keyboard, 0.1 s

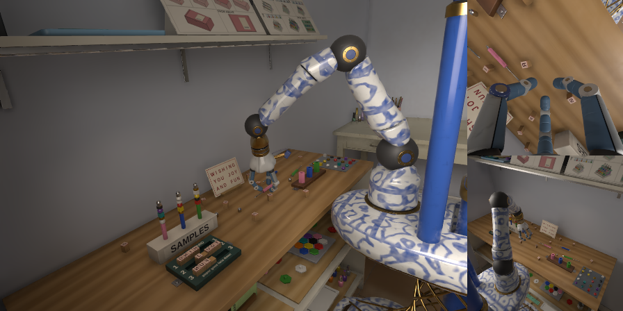R 82 445 940, 11 96 25, -38 27 -89, 31, tips 0 -24 147, 20 12 146, -20 12 146. Base. Camera 546, -3 32 95, 100 9 0

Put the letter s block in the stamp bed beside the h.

> a7 f1 s10 k2 q9
